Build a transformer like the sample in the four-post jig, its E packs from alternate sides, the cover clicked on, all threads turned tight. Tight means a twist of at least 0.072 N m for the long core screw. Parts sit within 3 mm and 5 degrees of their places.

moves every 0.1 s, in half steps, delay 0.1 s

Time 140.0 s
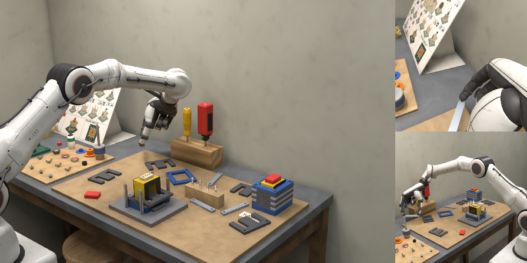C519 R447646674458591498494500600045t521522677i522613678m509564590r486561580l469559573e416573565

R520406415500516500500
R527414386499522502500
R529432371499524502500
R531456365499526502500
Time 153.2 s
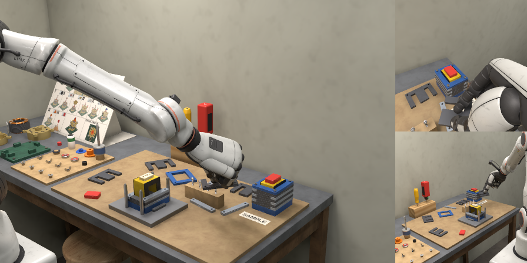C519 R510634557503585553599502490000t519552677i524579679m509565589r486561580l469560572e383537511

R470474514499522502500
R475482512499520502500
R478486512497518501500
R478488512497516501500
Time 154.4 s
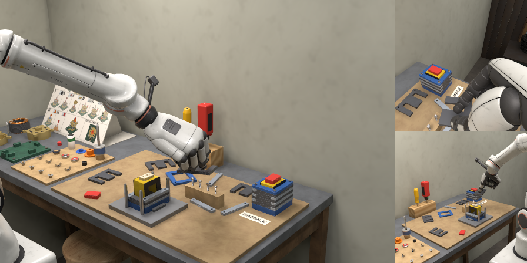C519 R494629564526586545584503445000t519552677i524579679m509565589r486561580l469560572e363536507

R446498527499546502500
R438498533500556500500
R433498537500560500500
R434498538501558503500
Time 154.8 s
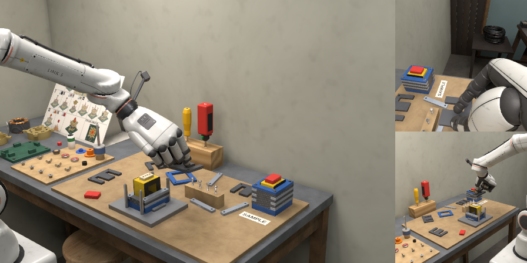C519 R484629568541585533560502420000t519552677i524579679m509565589r486561580l469560572e364536506

R433502540499560504500
R428502541501566506500
R423504545501570506500
R420504546501572506500
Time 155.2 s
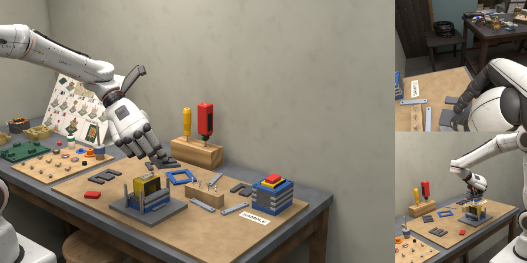C519 R467628577551586508510503401000t519552677i524579679m509565589r486561580l469560572e377537523

R419506547502576504500
R418508549502580504500
R423518545502576504500
R435542537502562504500
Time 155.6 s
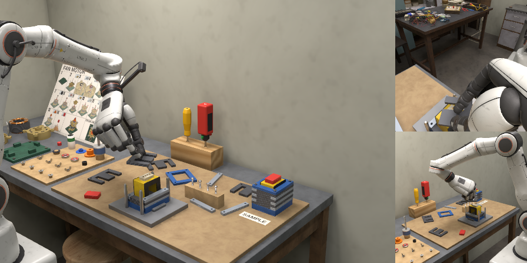C519 R450630585547586480455504411000t519552677i524579679m509565589r486561580l469560572e386544543

R451566528502548504500
R472582513502528504500
R488580504502512504500
R494552498
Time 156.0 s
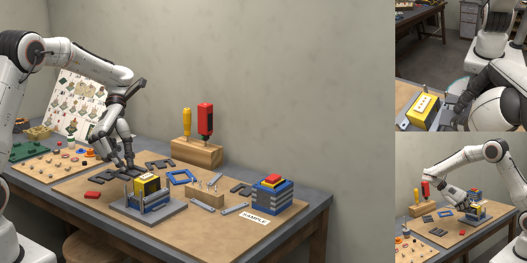C519 R443645589541586469435503424000t519552677i524579679m509565589r486561580l469560572e392551553

R497526498
hold
R498502499503500502500
hold
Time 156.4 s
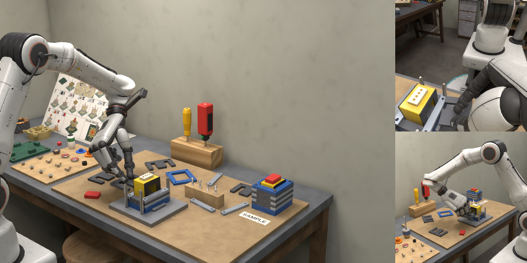C519 R443649589540587470435503424000t519552677i524579679m509565589r486561580l469560572e392551554

hold
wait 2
R502498497
hold
hold
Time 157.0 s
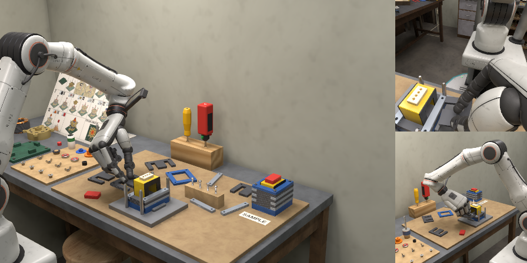C519 R443649589540587471435504424000t519552677i524579679m509565589r486561580l469560572e392551554

R499496497
hold
hold
R502500494498512492500t504519494i502482493
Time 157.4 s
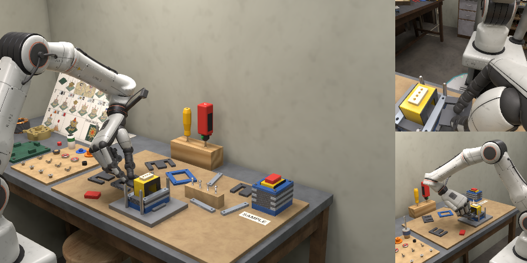C519 R443649589540587471435504424000t519552677i524579679m509565589r486561580l469560572e392551554

R507504490496528483500
R510506488498526484500t503518494i501483493
R511502486500512493500
R511500486t504517494i502484494
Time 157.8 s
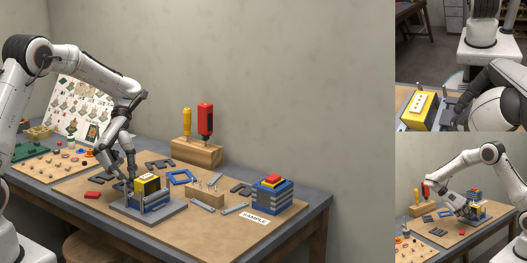C519 R445650587542583463425509434000t519552677i523580678m509565589r486561580l469560572e394553555

R510502488
R511502486
R515500484
R518496483
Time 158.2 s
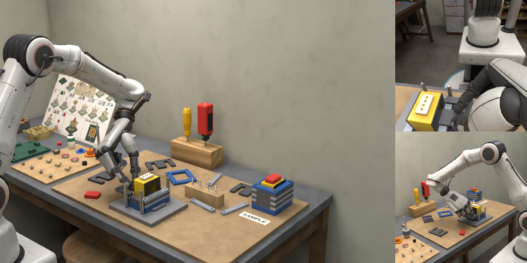C519 R448651584542583463425509435000t519553677i524580678m509565589r486561580l469560572e395553554

R516496482t504516495
R514498485
R509498489
R504498493
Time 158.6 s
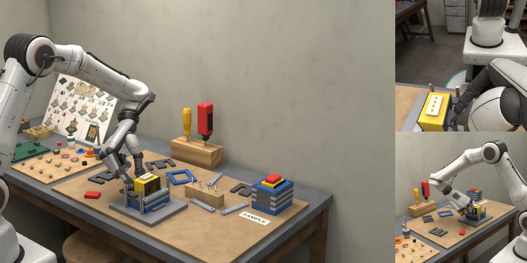C519 R451651581542583463425509434000t519553677i524580678m509565589r486561580l469560572e397552553

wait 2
Rm500499500
Rt503513496i501487495m500499502r499500501l501499502
Rt503504498i500497498m500496506r500499502l501499504
Rt503495500i499505500m500498513r500497508l502496508
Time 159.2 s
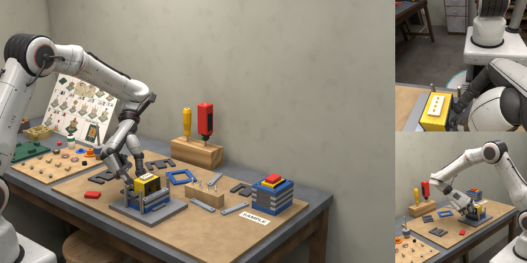C519 R452651581542583463425509434000t519552677i523580678m509563590r486561581l469559573e397552553

Rt503493500i499508500m500499513l501498506
Rt501493500i498508500l500499504
Rt501493501i499504500r500500503l500499502
Rm500500502r500500503l500500502
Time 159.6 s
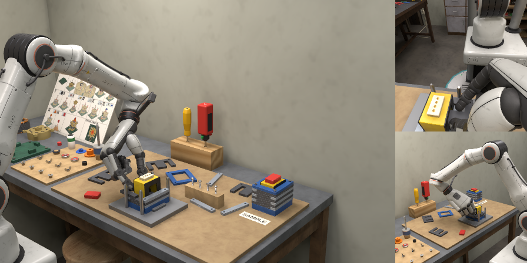C519 R452651581542583463425509434007t521546676i522587678m509562604r486558588l469556580e397552553

Rr500500503l500500502
R501494498r500500503l501500503
R501488498i500499500r500500503l501500502
R490488508497490508500r500499502l501500502
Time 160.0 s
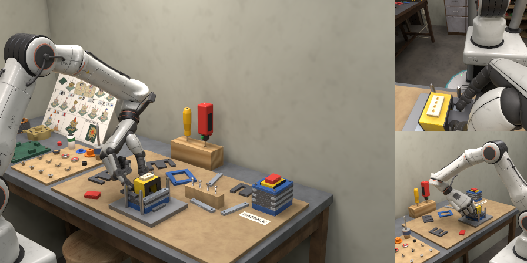C519 R452651581542583463425509434010t520544677i522588678m509561606r486558591l469556583e397552553

R479492522495476516500t502500500
R468500531494478513500t501502500
R462506533497488505500t500502500
R471516522t499502500
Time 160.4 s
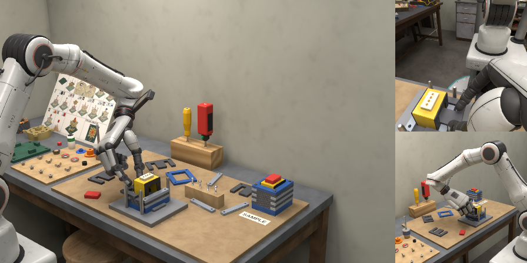C519 R446649586540585466434501425009t522544677i522587678m509561606r486557594l470556585e394553556

R488524507
R504520493
R514508485
R514500485
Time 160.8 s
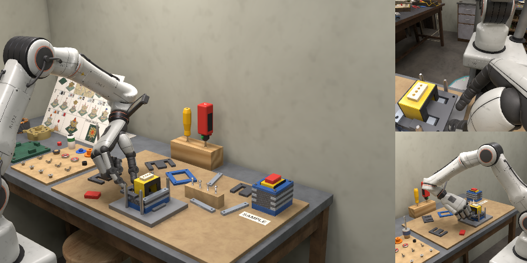C519 R445654588541585466434501425008t521545677i522587678m509561606r486557594l470556585e395554557

hold
hold
hold
R494496501t500498500i499502500
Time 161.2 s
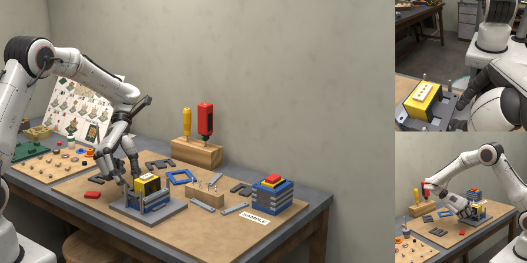C519 R446654586540585466434501425008t521546677i522587678m509561606r486557594l470556585e395554557

R492494505
R493486503
R498476499t500498500i500502500
R502450497500498500500t500493500i499508500
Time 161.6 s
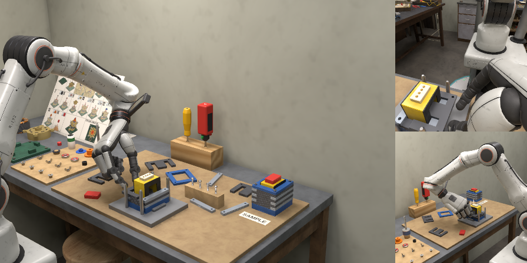C519 R445652587540585466434501424010t521544677i522589678m509562606r486557594l470556585e394554557

R508428495501494503500t501488500i500513500
R524420489506474509500t501484500i500516500
R544426481509454515500t500483500i500517500
R565450470510434525500t500483500i500517500
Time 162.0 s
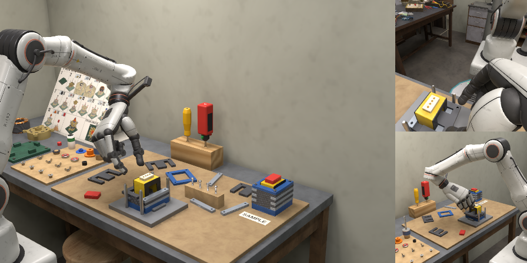C519 R449637587540588475445501416033t522529677i522604678m509562606r486557594l470556585e391549551

R581474467508418532500t500488500i500512500
R590490468506410535500
R591494471501412534500
R593496475494412534500
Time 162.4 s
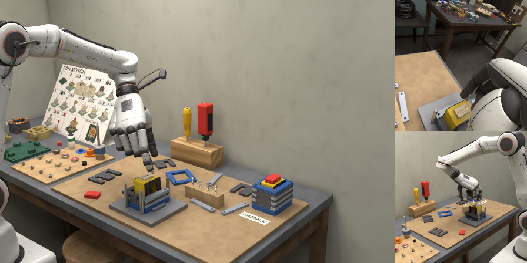C519 R467633581521598503511501401055t522514677i522619678m509562606r486557594l470556585e387541533

R594496477488408533500
R590498482483410530500
R589498484479410525500
R588500486475410520500
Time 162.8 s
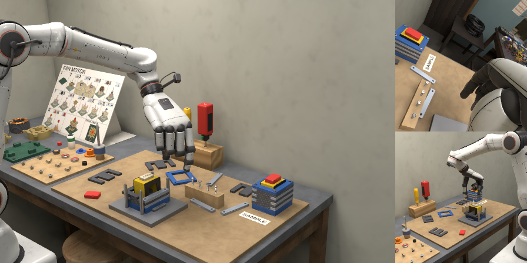C519 R486633577495600496571501430055t522514677i522619678m509562606r486557594l470556585e390541531

R584502488471410515500
R583512490467410510500
R578526491466410504500
R576556490467410500500
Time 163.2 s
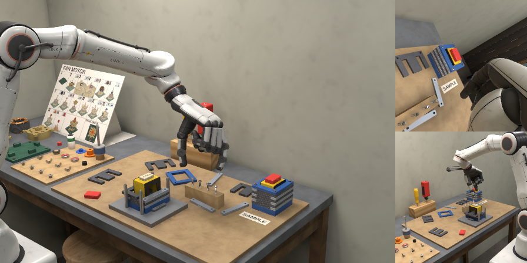C519 R504635573496595468599501489055t522514677i522619678m509562606r486557594l470556585e396543531

R573580488468410494500
R564592487472416489500
R551586488477426485500
R533566490486448489500
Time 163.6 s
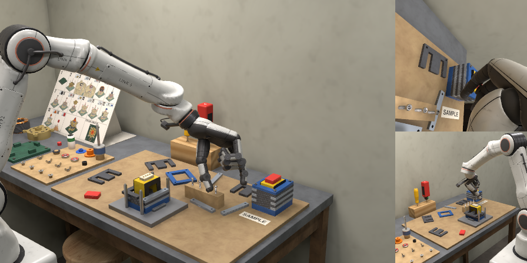C519 R520652570526584452588501548055t522514677i522619678m509562606r486557594l470556585e402545531

R513538494494472494500
R504514498501488496500
hold
hold
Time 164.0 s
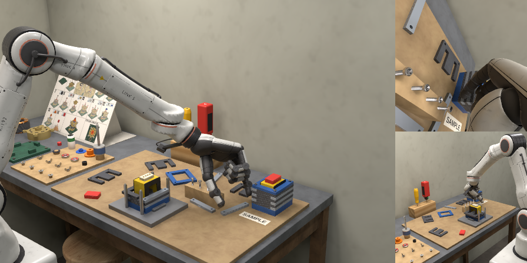C519 R523657569534582454580500559055t522514677i522619678m509562606r486557594l470556585e403545531

R498498499
hold
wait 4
R497506501
R497512501502500501500
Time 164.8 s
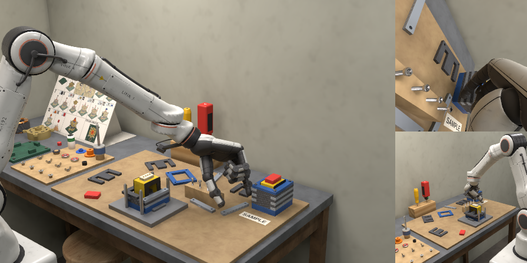C519 R523657570534582454581499559055t522514677i522619678m509562606r486557594l470556585e403545531

R498518499
R498520499
R498520499
R500512500
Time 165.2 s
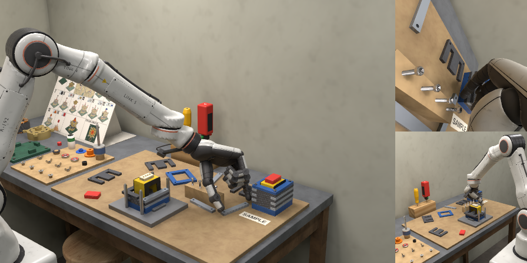C519 R523661570534583455581499559055t522514677i522619678m509562606r486557594l470556585e405546532

R498506499
R498500499
hold
Rt500507500i500497500
Rt500509500i500495500
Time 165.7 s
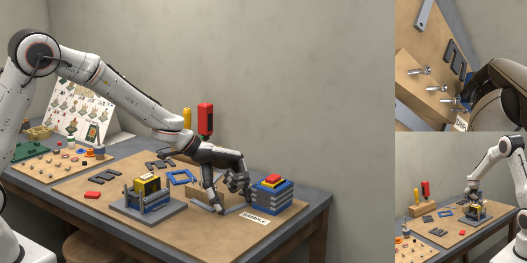C519 R523663570534582455580499559055t522514677i522619678m509562606r486557594l470556585e406547532

hold
Ri500495500
Rt500503500i500495500
Rt500503500i500495500
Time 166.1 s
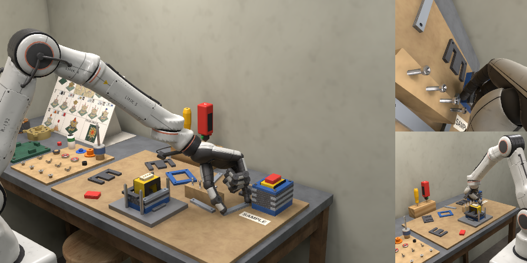C519 R523663570534582455580499559045t521522677i521614678m509562606r486557594l470556585e406547532

Rt500504500i500499500
Rt500501500i500499500
Rt501504499i501495499m500500498r500500499l500500499
Rt501508498i501491499m500499495r500500496l500500496
Rt501510498i501489499l501500496
Rm500500495r500500496l501501496
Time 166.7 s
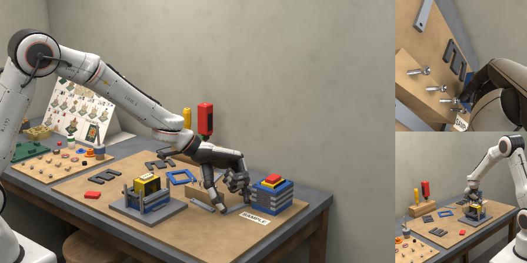C519 R523663570534582455580499559042t521523676i521612678m509561602r486557591l470556582e406547532

Rm500500495r500500496l501501496
Rm500500495r500500496
Rm500500496r500501496l500501497
Rm500500496r500501496l500501497
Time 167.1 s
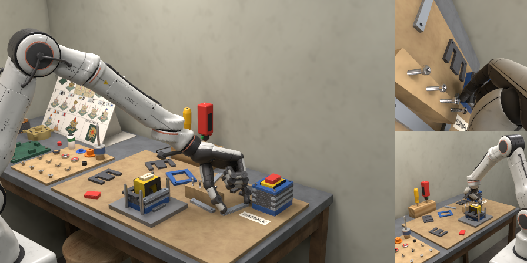C519 R523663570534582455580499559042t521523676i521612678m509561596r486557586l470557578e406547532

R493498493m500500496r499501496l500501497
R483498486
R477498480m500501497r499502498l500501498
R474498478
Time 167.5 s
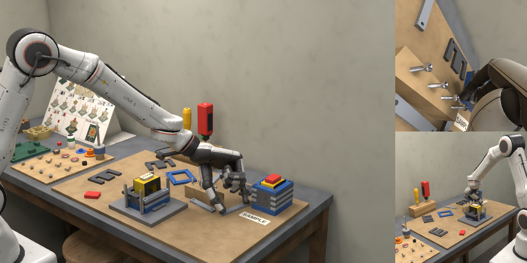C519 R521663568534582455580499559042t521524676i521612678m509561591r486558582l469558574e404546531

R472498477m500502498r500502498l500501498
R472498477
R474498478m500502499r500502499
R474500478
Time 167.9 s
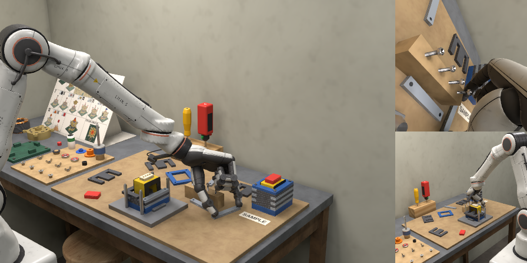C519 R516663564534582455580499560043t521524676i521612678m509563589r486560580l469559572e400544528

R472498477
R472498477
R472498477
R474500478
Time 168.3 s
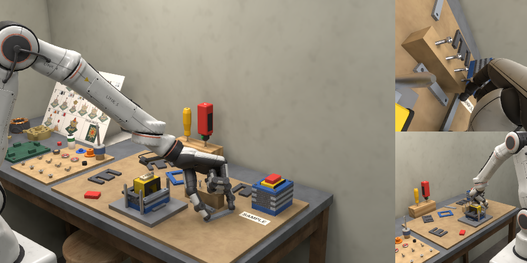C519 R510663559534582455580499559043t521524676i521612678m509564589r486561580l469559572e396541525

R474500478
R473498480
R471498479t500507500i500493500
R474500478t500506500i500494499
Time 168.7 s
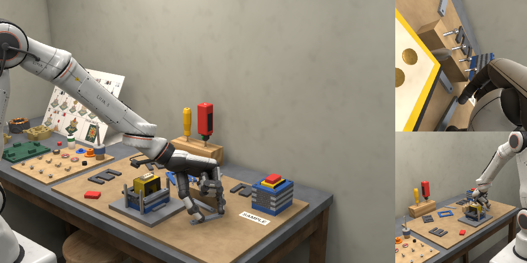C519 R504663554535582455580499560029t522533675i522602677m509564589r486561580l469559572e390539521

hold
R496500495t500506499i500494499
Rt500505500
R498498499500500500500
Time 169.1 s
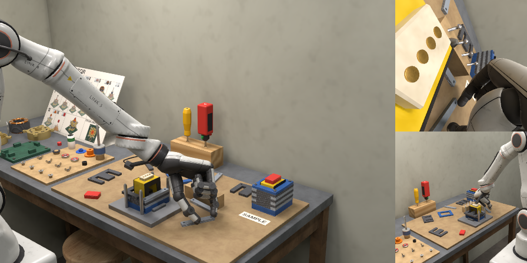C519 R501663552534582455580499560019t522540675i522596676m509564589r486561580l469559572e388539520

R500498500t500504500i500496500
Ri500496500
Rt500504500i500496500
Ri501497500
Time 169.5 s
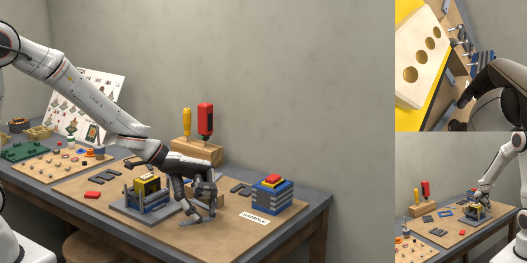C519 R501663552534582455580499560011t522545675i522590676m509564589r486561580l469559572e388539521

Rt500503499i501496499
hold
Rt500503499i500496499
Ri500497500l499500500
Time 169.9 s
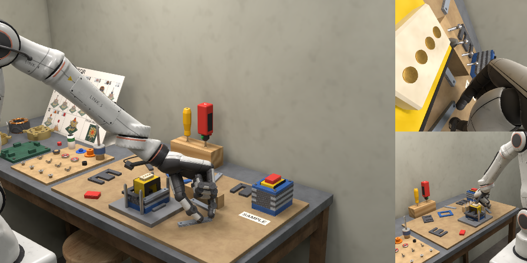C519 R501663552534582455580499560006t522549674i523587676m509564589r486561580l469559572e388539521

Rt500502500
Ri500498500
Rt500502501i500498500l501500500
Rt500502500i500497499
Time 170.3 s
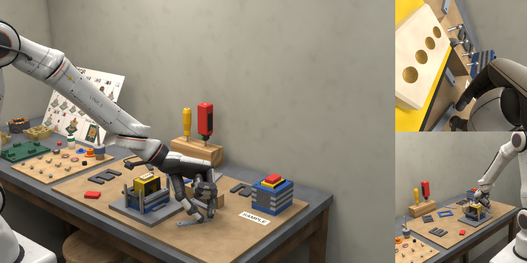C519 R501663552534582455580499560002t522551674i523585676m509564588r486561580l468559572e388539521

Rt499496502i499503502m499498517r501496514l502496513
Rt499498502i499503502
Rt499499502i499501502r500498511
Rt500503501i500496501r499500503
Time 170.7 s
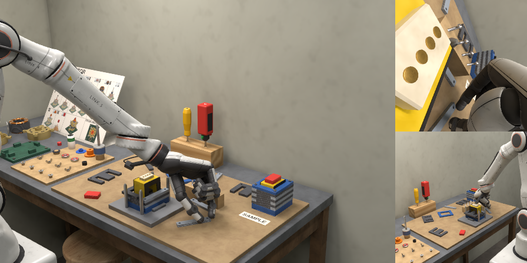C519 R501663552534582455580499560004t522549676i522588678m509562604r487557592l469555584e388539521

Rt500505500i501495500m500500501
Rt500505500i501493500
Rt500505500i501493500
Rt500504500i501494500
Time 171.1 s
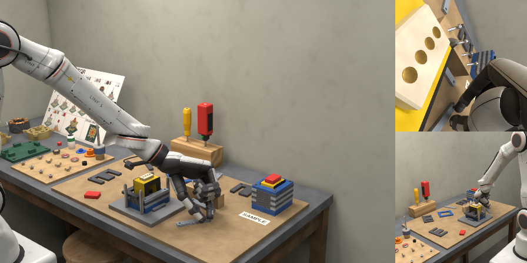C519 R501663552534582455580499560000t522554677i523581679m509562606r486557594l469555585e388539521

Rt499494500i499504499
Rt499487500i498513498
Rt500482500i498521498
Rt501482500i499519500
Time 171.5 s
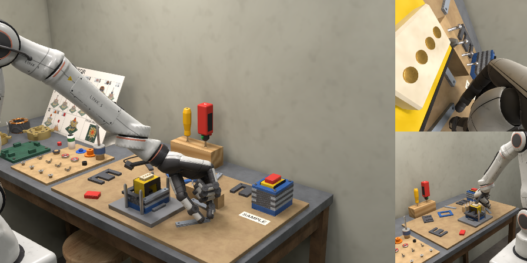C519 R501663552534582455580499560011t521544677i522590677m509562606r486557594l469555585e388539521

Rt500482500i499517501
Rt500483500i500515501
Rt500483500i500515501
Rt500487500i500512500
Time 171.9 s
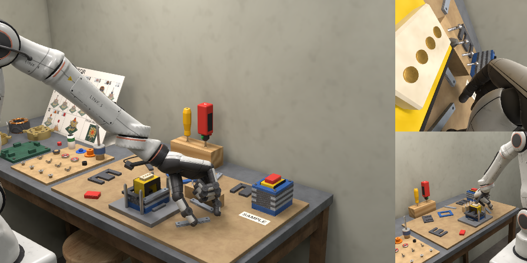C519 R501663552534582455580499560041t521524677i522610678m509562606r486557594l469555585e388539521

hold
hold
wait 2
R498496499
R498486499
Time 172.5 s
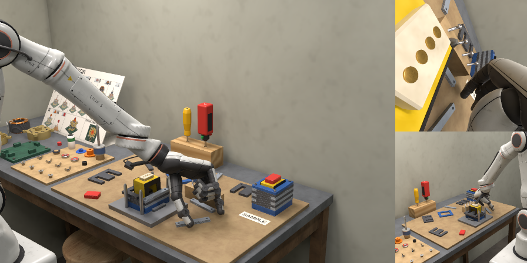C519 R501663552534582455580499560055t521514677i521619678m509562606r486557594l469555585e388539520

R498478499
R500478500
R500470500t500503500i500499500
R501448503502500501500t500509499i500493500m500500498r500500499l501500498
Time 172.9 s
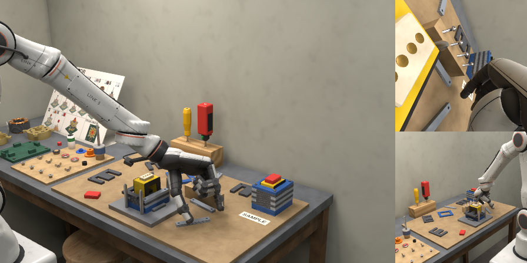C519 R501659552535582455580499560055t521514677i521619678m509562606r486557594l469555585e386538519

R502432508505498503500t500502500i500499500m500499500r500500501l501500500
R502438518507496507500t500498500i500499500m500500501r500500501
R506448528511494509500m500500501
R508466532514492511500
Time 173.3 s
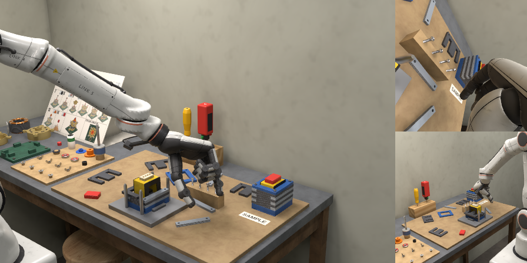C519 R501646555533585459579499561051t521517677i521617678m509562606r486557594l470555585e379537515

R507476533516492513500
R508486536516492513500r500500499
R509490537517492514500
R509494537516490515500
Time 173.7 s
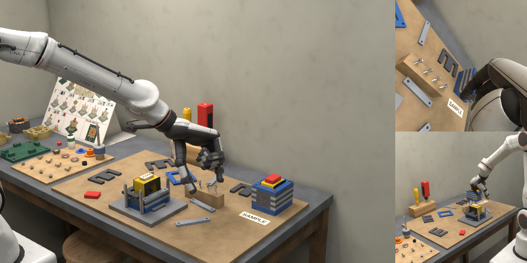C519 R503642563528591469576499565052t521516677i521616678m509562606r486557594l470555585e381537516

R509496542518490516500
R510498547520490518500
R511500553522488521500
R515502565526484526500
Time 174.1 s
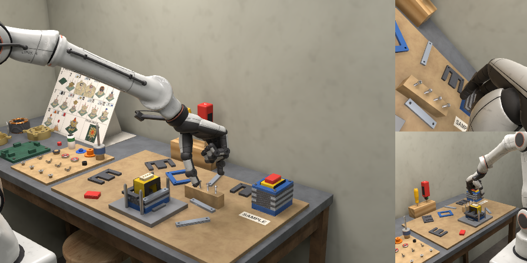C519 R505641573518597482571500571052t521516677i521616678m509562606r486557594l470555585e387538518

R521502588532480535500
R525508600535478542500
R523520596533478541500
R520532587530480539500
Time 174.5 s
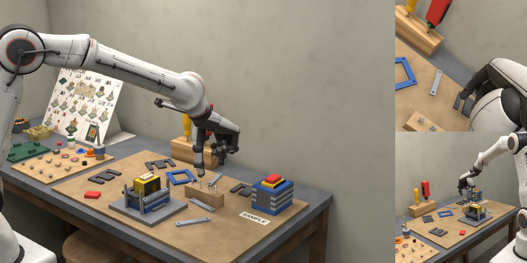C519 R508642595491599506558500582052t521516677i521616678m509562606r486557594l470555585e411548526

R518540579525484535500
R516548570521486533500
R514556566520486532500
R511552553514490526500
